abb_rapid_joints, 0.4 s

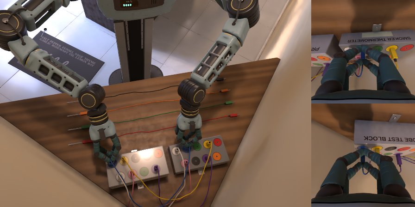R joints 97 47 -114 98 -132 45 160, 634 -205 114, 71 6 -70, -8 100 0, 0, tips 19 -3 131, 19 6 132, -19 7 131, -19 -8 131. L joints 102 17 -122 77 -99 49 153, 631 79 85, 49 -4 -87, 8 100 0, 0, tips 19 2 131, 19 -7 132, -19 -6 130, -19 5 130. Torso joints 742. Base. Camera 819 -126 906, -40 13 -91, 22 98 5
T_ROB_R: MoveAbsJ [97.4,47.2,-114.0,98.2,-132.0,45.1,159.8], vmax, fine, tool0;
T_ROB_R: g_MoveTo 0.0;
T_ROB_R: Set_thumb [18.6,-3.0,130.8];
T_ROB_R: Set_index [18.6,6.4,131.8];
T_ROB_R: Set_middle [-18.6,6.9,131.1];
T_ROB_R: Set_ring [-18.6,-8.2,130.8];
T_ROB_L: MoveAbsJ [101.8,17.2,-121.8,76.8,-99.3,49.2,153.2], vmax, fine, tool0;
T_ROB_L: g_MoveTo 0.0;
T_ROB_L: Set_thumb [18.6,2.2,131.0];
T_ROB_L: Set_index [18.6,-7.1,132.2];
T_ROB_L: Set_middle [-18.6,-6.5,129.8];
T_ROB_L: Set_ring [-18.6,5.1,129.7];
Set_torso [741.6];
Set_base [0.0,0.0,0.0];

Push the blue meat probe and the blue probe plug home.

T_ROB_R: MoveAbsJ [99.3,48.5,-113.6,100.6,-129.2,47.2,157.5], vmax, fine, tool0;
T_ROB_R: g_MoveTo 25.8;
T_ROB_R: Set_thumb [18.6,-20.7,130.9];
T_ROB_R: Set_index [18.6,21.3,131.0];
T_ROB_R: Set_middle [-18.6,24.6,131.1];
T_ROB_R: Set_ring [-18.6,-24.0,130.9];
T_ROB_L: MoveAbsJ [103.4,18.1,-120.8,78.2,-97.2,51.3,151.4], vmax, fine, tool0;
T_ROB_L: g_MoveTo 25.5;
T_ROB_L: Set_thumb [18.6,20.9,130.8];
T_ROB_L: Set_index [18.6,-20.9,130.8];
T_ROB_L: Set_middle [-18.6,-25.1,131.4];
T_ROB_L: Set_ring [-18.6,25.0,131.4];
Set_base [0.3,0.0,0.0];
